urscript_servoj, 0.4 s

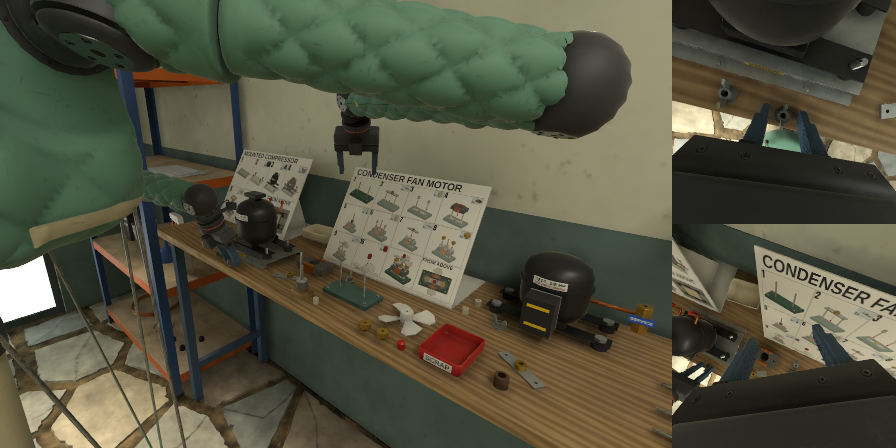R joints 65 67 -74 128 -121 68 42, 681 -276 284, 45 18 -88, 36 -93 0, 76. L joints 48 39 -94 127 -156 83 82, 504 41 19, 37 -7 -93, -19 -98 0, 38. Torso joints 822. Base. Camera -228 -720 459, 83 47 -31, 49 -87 0
servoj([1.1331, 1.1642, -1.2925, 2.2369, -2.1181, 1.1880, 0.7388]) # right
rq_move(79) # right
servoj([0.8417, 0.6795, -1.6415, 2.2135, -2.7310, 1.4438, 1.4265]) # left
rq_move(167) # left
set_torso([0.822])
set_base([0.000, 0.000, 0.0000])

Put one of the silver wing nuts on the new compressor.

servoj([0.8417, 0.6801, -1.6411, 2.2149, -2.7298, 1.4455, 1.4262]) # left
rq_move(255) # left
set_base([0.000, 0.000, 0.0003])
